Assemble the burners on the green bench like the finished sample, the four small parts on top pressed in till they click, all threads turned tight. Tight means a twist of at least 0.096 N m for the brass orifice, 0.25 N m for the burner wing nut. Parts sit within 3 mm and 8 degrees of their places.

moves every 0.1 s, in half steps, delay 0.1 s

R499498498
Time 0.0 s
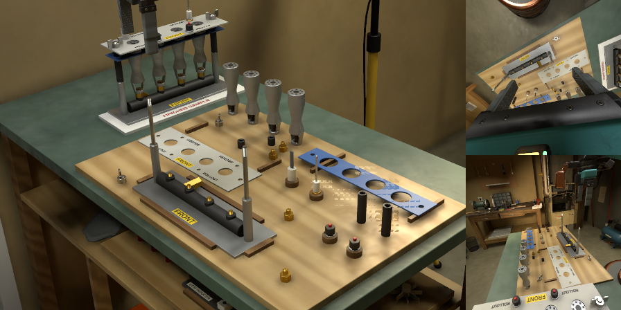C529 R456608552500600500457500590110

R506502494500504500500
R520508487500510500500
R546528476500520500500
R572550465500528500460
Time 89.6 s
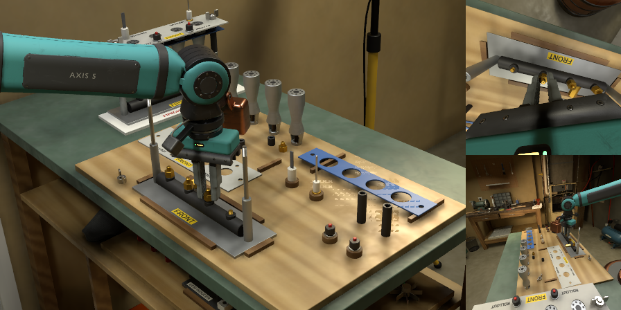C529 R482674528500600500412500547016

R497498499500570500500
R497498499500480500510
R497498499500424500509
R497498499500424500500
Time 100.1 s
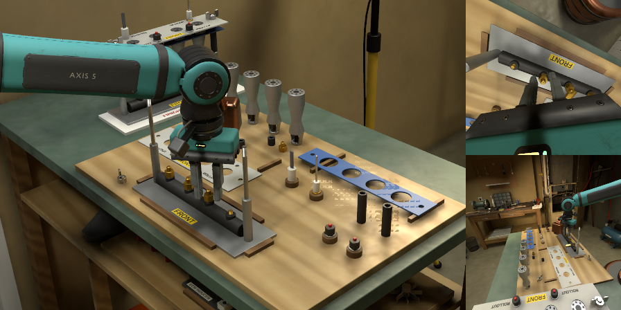C529 R482674528500600500406500534024

R497496499499620498500
R497496499501542497500
R497496499502458499507
R497496499500420500500
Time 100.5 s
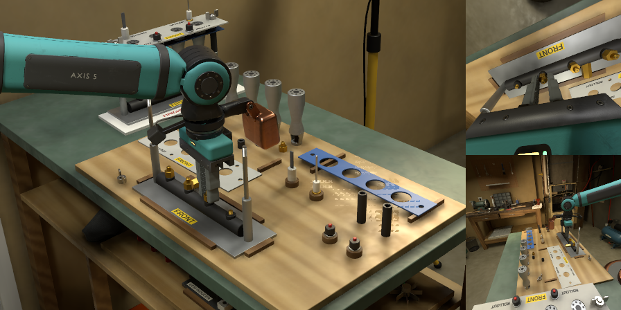C529 R482674528500600500449500586018

R497498499500428500500
R498498501500446500500
R498498501500454500500
R497498499500456500500
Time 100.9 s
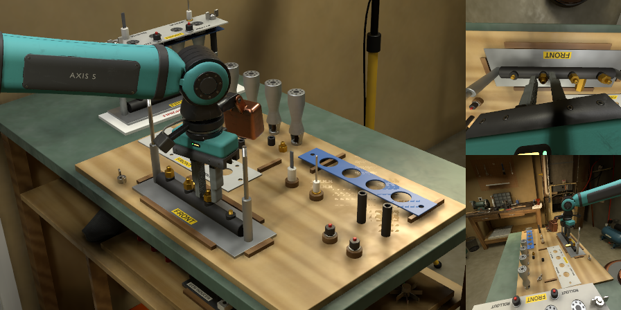C529 R482674528500600500418500557025

R499498498500452500500
R499498498500428500500
R500498500500408500500
R498498501500458500500
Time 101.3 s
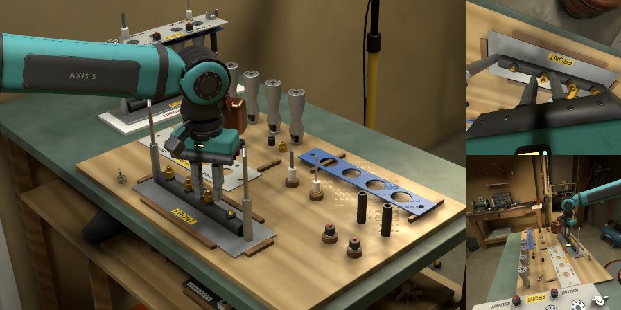C529 R482674528500600500406500534025

R497498499500540500486
R497498499500608500500
R497498499500632500500
R497498499500636500500
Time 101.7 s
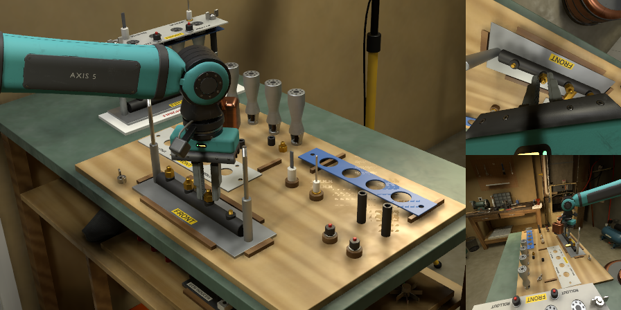C529 R482674528500600500405500532016

R497498499499626498500
R497498499499552498494
R497498499499462498510
R497498499500392500509
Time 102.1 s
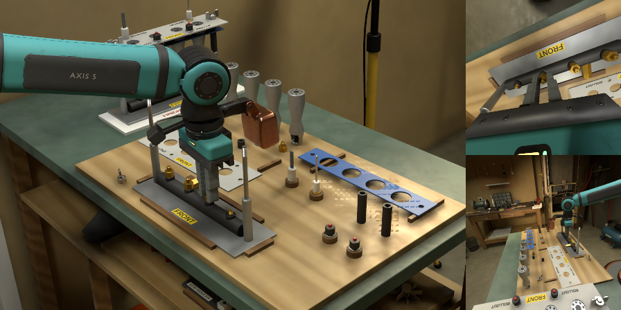C529 R482674528500600500450500586015

R498498501500368500500
R498498501500364500500
R500498500500374500500
R499498498500448500500
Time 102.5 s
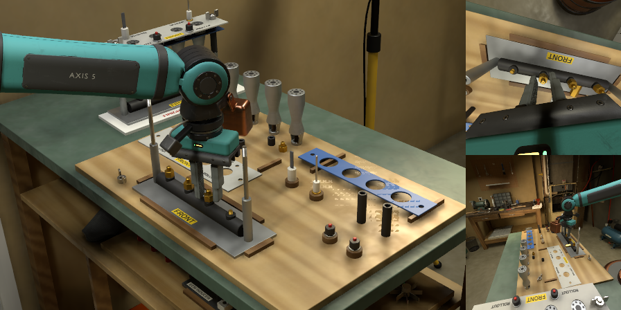C529 R482674528500600500405500532024

R499496498500538500486
R497498499500608500500
R497498499500632500500
R497496499500636500500
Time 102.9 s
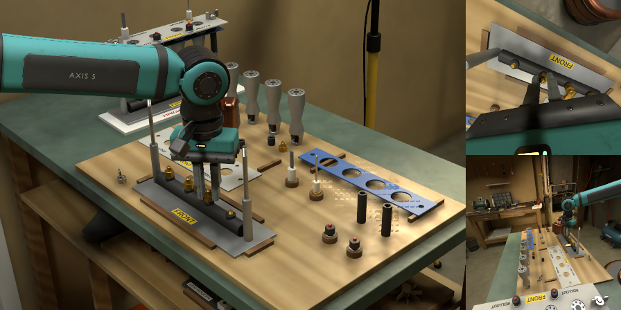C529 R482674528500600500405500532015

R497496499500626500494
R497496499500554500500
R497496499500462500510
R497496499500392500509
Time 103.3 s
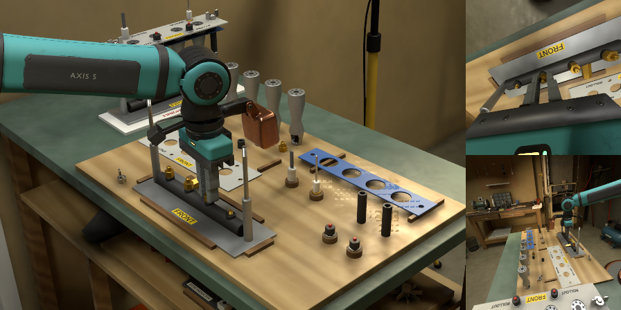C529 R482674528500600500450500586015

R498498501500368500500
R498498501500364500500
R498498501500374500500
R499498498500448500500
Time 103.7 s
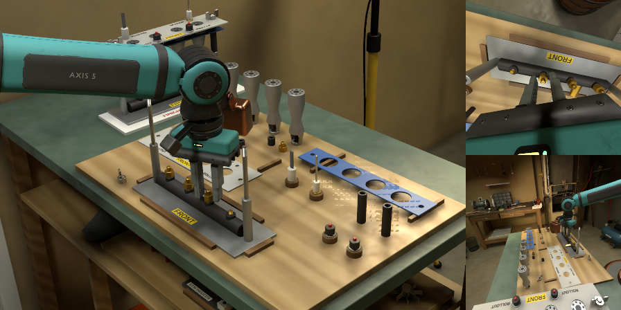C529 R482674528500600500405500532024

R499498498500538500486
R499498498500608500500
R499498498500632500500
R497498499500636500500
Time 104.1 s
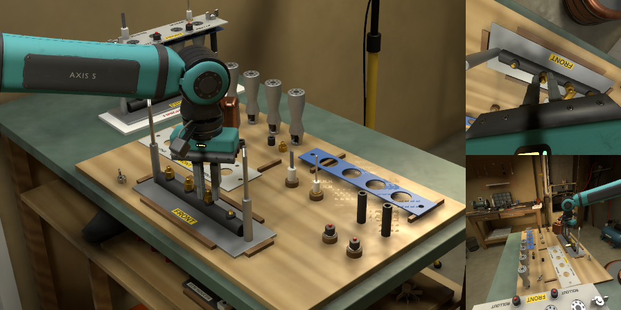C529 R482674528500600500403500522016

R497498499500626500494
R497498499500552500500
R497498499500462500510
R497498499500394500509
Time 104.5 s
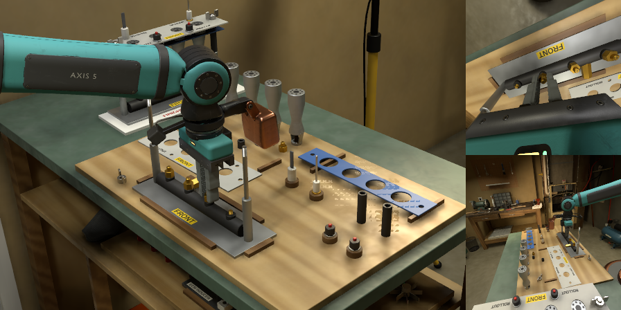C529 R482674528500600500448500585015

R497498499500368500500
R498498501500364500500
R498498501500374500500
R498498501500448500500
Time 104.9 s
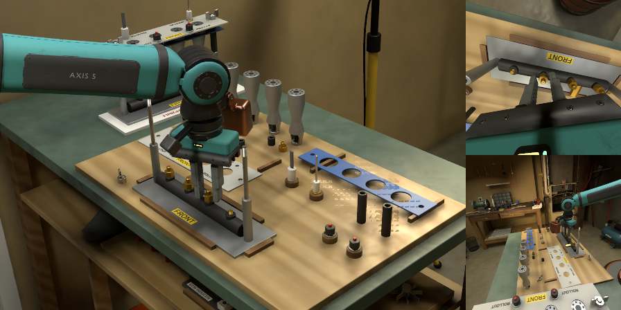C529 R482674528500600500405500532024

R499498498500538500486
R499498498500608500500
R499498498502632499500
R497498499502636499500
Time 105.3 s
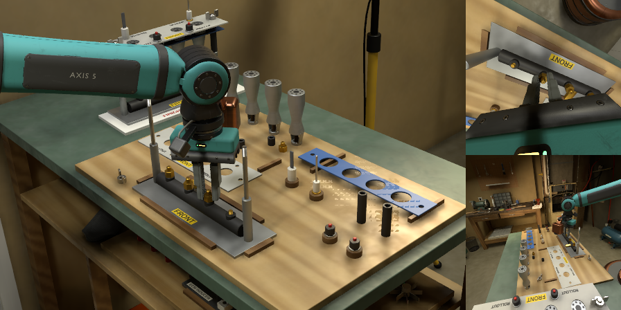C529 R482674528500600500405500532016

R497498499500632500494
R497498499500594500500
R497498499500548500500
hold
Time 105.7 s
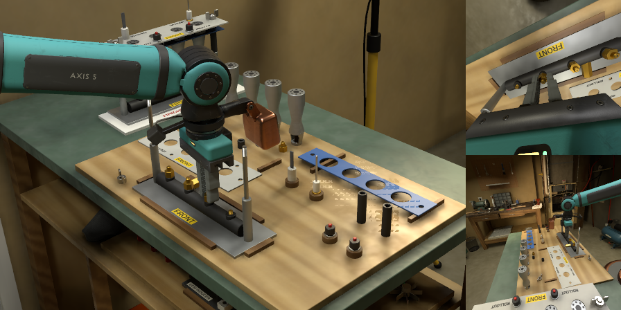C529 R482674528500600500455500590015

hold
hold
R497498499500502500510
R497498499500498500509
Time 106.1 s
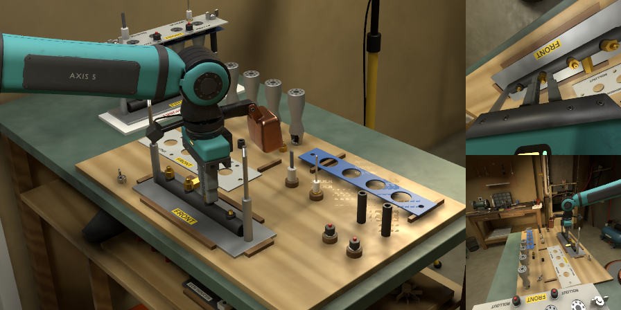C529 R482674528500600500461500592015

R497498499500468500500
R497496499500432500500
R498496501500406500500
R498498501500398500500
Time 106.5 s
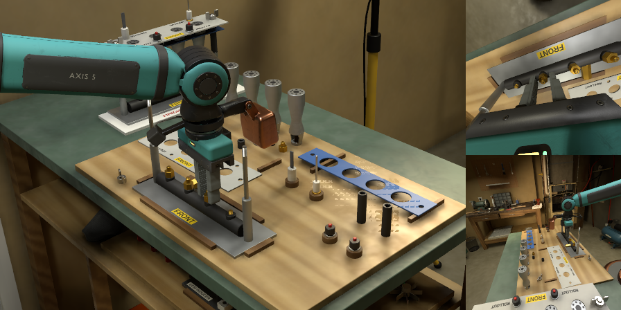C529 R482674528500600500440500580024

R498498501500398500500
R497498499500398500500
R497498499500398500500
R499498498500410500500
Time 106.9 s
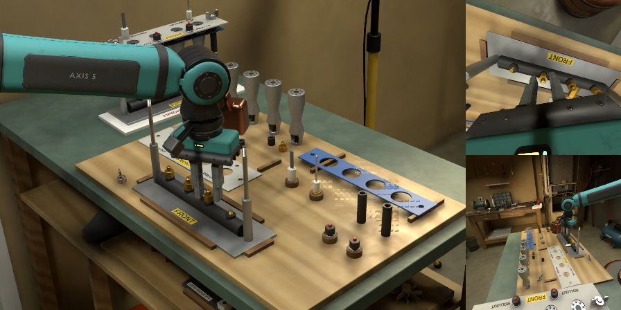C529 R482674528500600500407500536024

R499498498500478500500
R499498498500556500486
R497498499500616500500
R498498501500634500500
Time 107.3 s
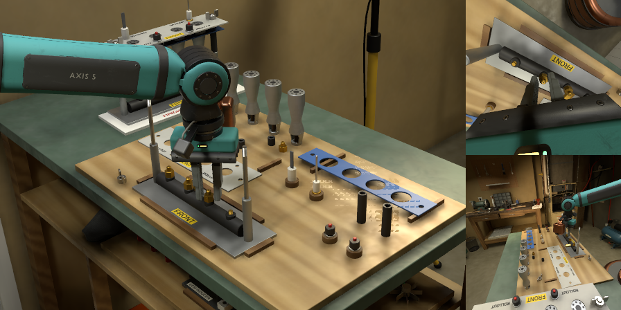C529 R482674528500600500403500524016

R498498501500636500500
R498498501500620500500
R498498501500544500494
R498498501499460498510
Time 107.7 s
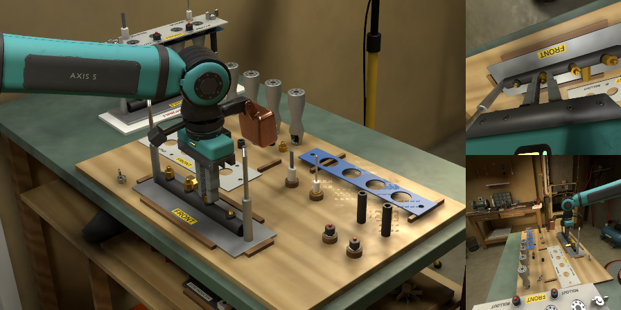C529 R482674528500600500448500586015

R498498501500420500509
R497496499500428500500
R499496498500446500500
R499496498502454499500
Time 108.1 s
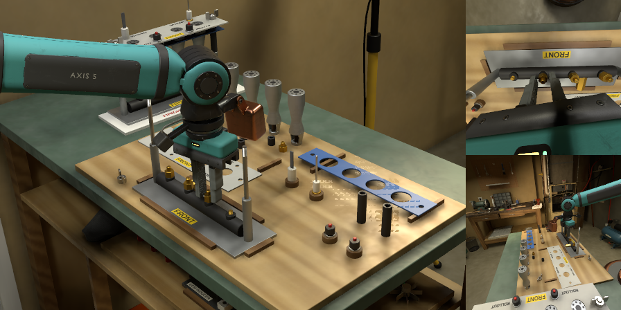C529 R482674528500600500420500560024

R497498499502456499500
R497498499500454500500
R497498499500428500500
R498498501500408500500
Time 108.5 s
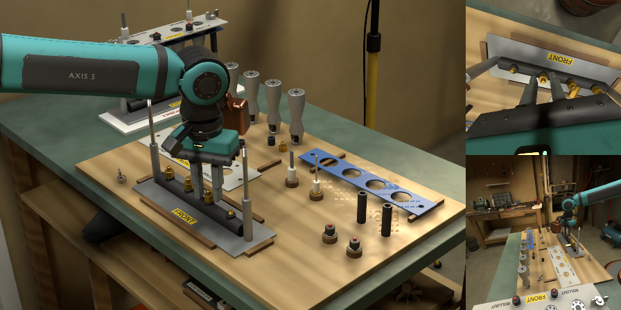C529 R482674528500600500406500534024

R500498500500458500500
R497498499500540500486
R499498498500608500500
R497498499500632500500
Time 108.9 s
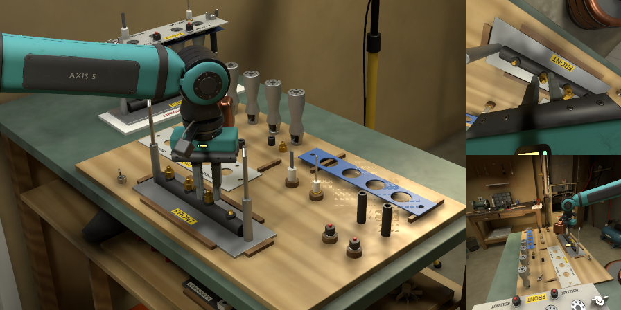C529 R482674528500600500401500514019

R498498501500636500500
R498498501500626500500
R498498501500552500494
R497498499500466500510
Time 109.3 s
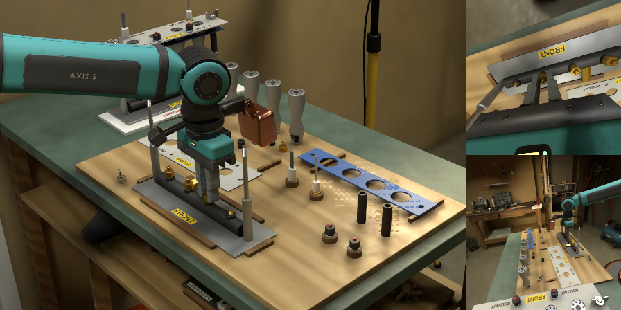C529 R482674528500600500448500585015

R497498499500420500509
R497498499500426500500
R498498501500446500500
R500498500500454500500
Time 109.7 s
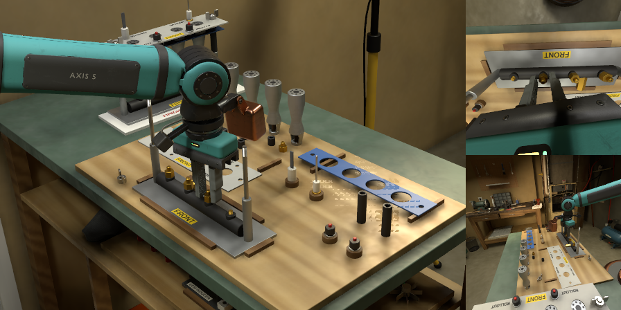C529 R482674528500600500420500560024

R500498500500456500500
R499496498500454500500
R497496499500432500500
R497498499500406500500
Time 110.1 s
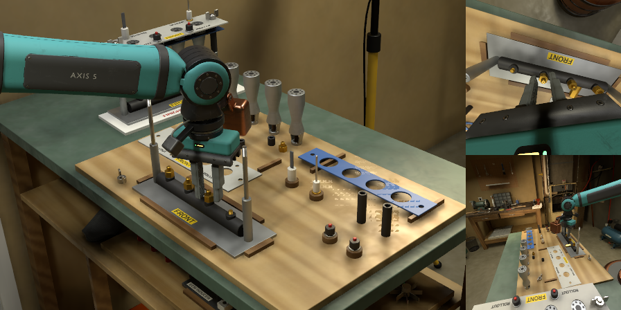C529 R482674528500600500408500539024

R497498499500450500500
R497498499500532500486
R497498499500604500500
R500498500502632499500
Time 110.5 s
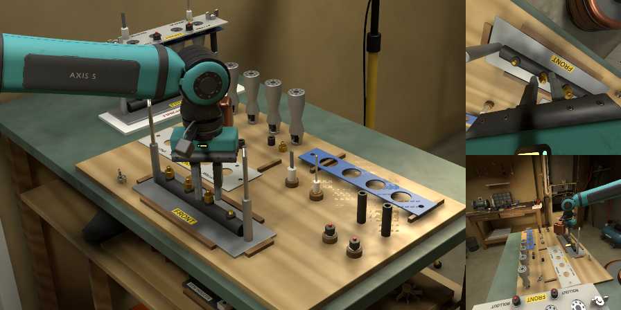C529 R482674528500600500402500521016

R498498501502636499500
R498498501500630500500
R497498499500560500494
R497498499500472500500
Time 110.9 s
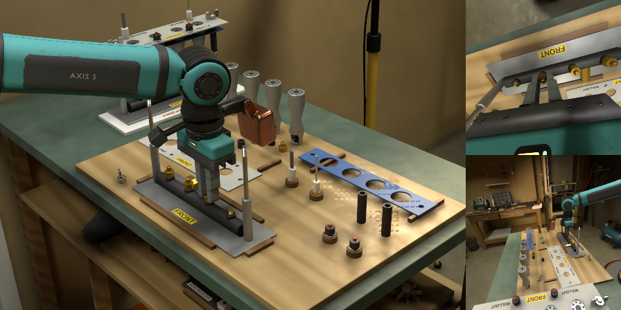C529 R482674528500600500447500585016

hold
hold
hold
R498498501500500500500
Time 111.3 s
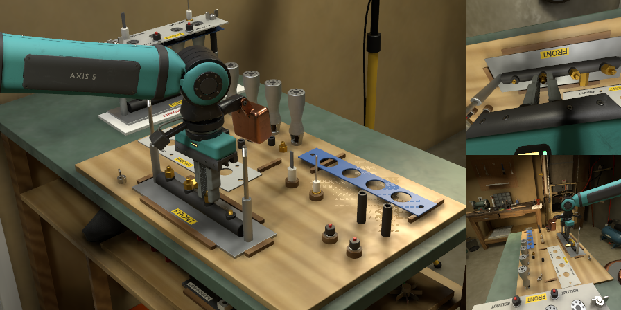C529 R482674528500600500431500572015

R498498501500504500500
R498498501500518500500
R498498501500530500500
R498498501500540500500
R497498499500538500500
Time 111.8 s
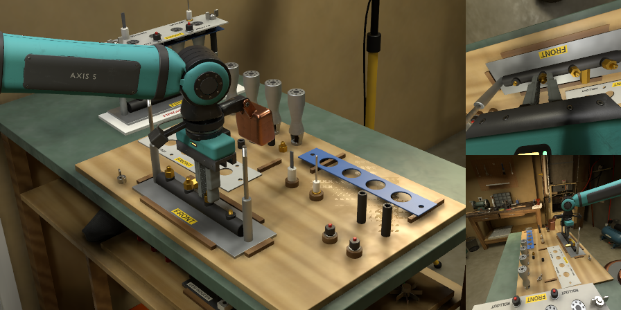C529 R482674528500600500440500580015

R497498499502526499500
hold
hold
hold
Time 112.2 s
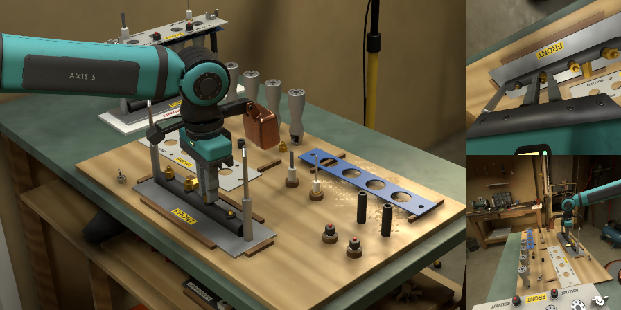C529 R482674528500600501451500587016

R498498501500502500514
hold
hold
hold
R497492499
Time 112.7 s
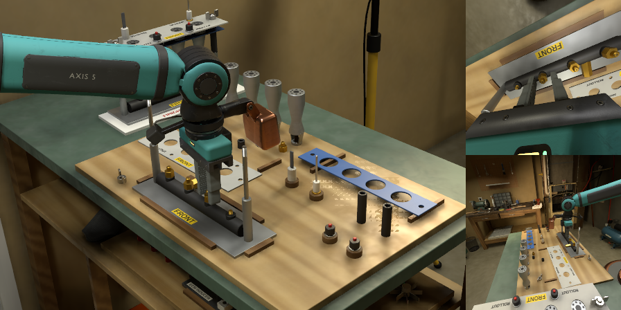C529 R482674528500600501452500587030

R497474499
R503456505
R516448526503498493500
R531454551508496486496
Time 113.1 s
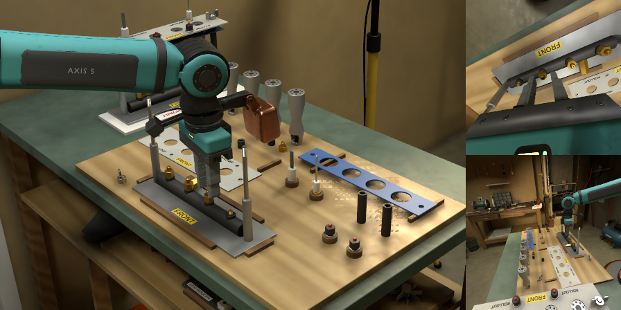C529 R482671529500600501452500588030

R551468584512492478500
R566478607517492471500
R577490622520490467500
R577498626521490466500
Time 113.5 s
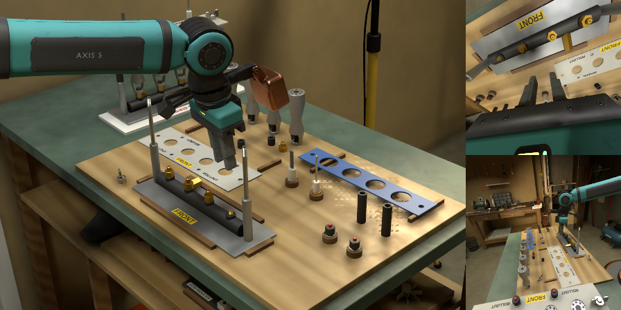C529 R492664544514599508448500585026

R578504628522490468500
R578510628522490468500
R577518626522490468500
R574522621522490468500
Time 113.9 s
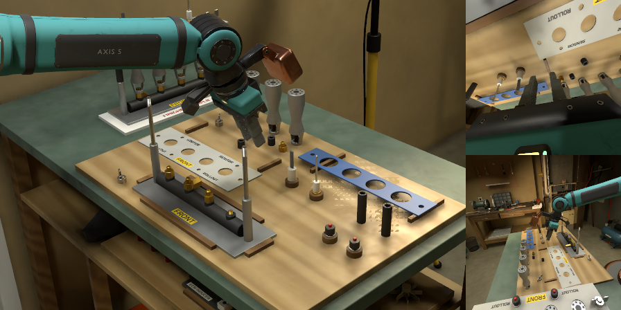C529 R504665564529593520443500582026

R564528608521490473500
R554534589519492477500
R538534561514494484500
R522532536510496489500
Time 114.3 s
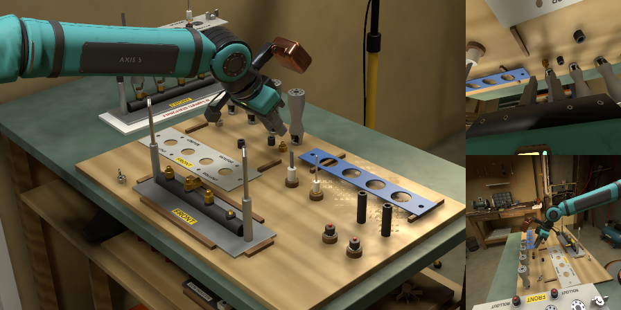C529 R517671585543583534438500579026

R508520516
hold
R500502500
hold
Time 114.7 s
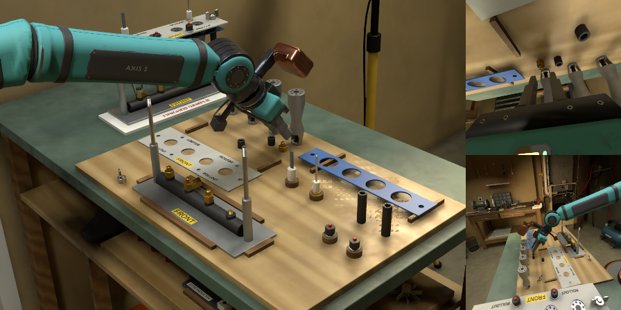C529 R519674588546581537437499578026

hold
hold
R496512498499500498500
R496526498
R496534498
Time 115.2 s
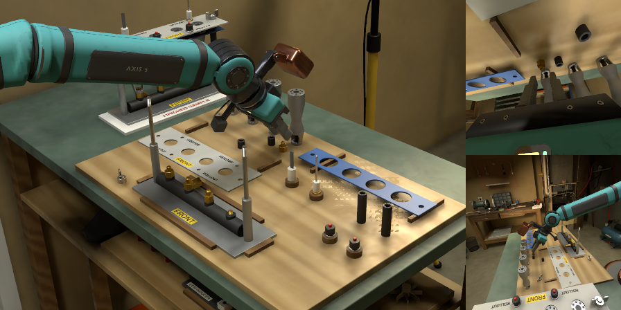C529 R519675588546581537437500578026

R499530498
R499524498
R499518498
R499512498
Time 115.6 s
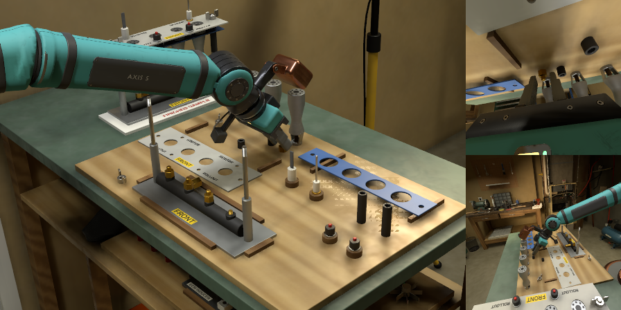C529 R519681588546581537437500578026

hold
hold
R497496499500500500485
hold
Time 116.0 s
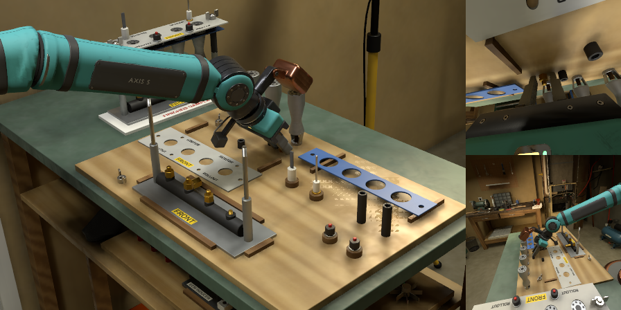C529 R519683588546581537437500578026

hold
hold
hold
R499496498500500500494
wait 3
R496478493
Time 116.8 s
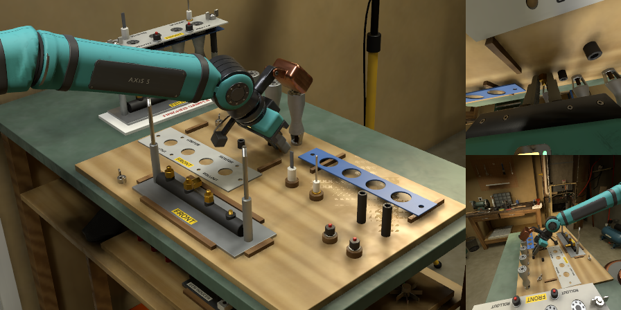C529 R519683588546581537437500578015

R491456482500498500500
R482428455500494500500
R471416429500490500500
R461410406500488500500
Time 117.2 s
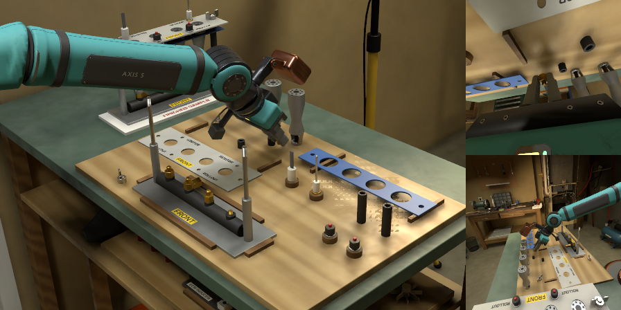C529 R517675584545581538436500577015

R457412395500486500500
R455420389500486500500
R455426384500484500500
R453432381500484500500
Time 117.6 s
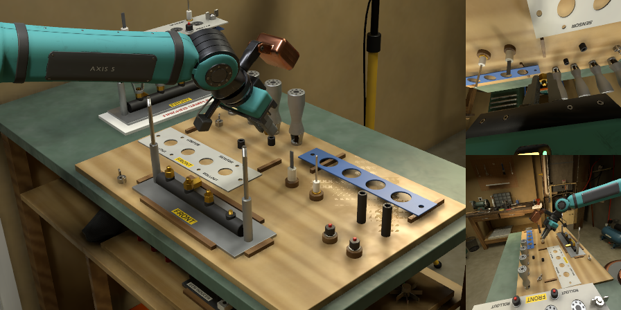C529 R511662568542581541430500572015

R451438378498484501500
R449448374498484501500
R448460373498482501500
R446480369500482500500
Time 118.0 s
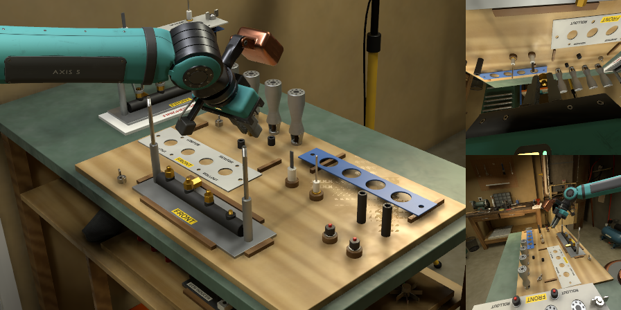C529 R503651546538581545423500564015

R448504373498482501500
R454540387498486501500
R464570410498488501500
R476588442
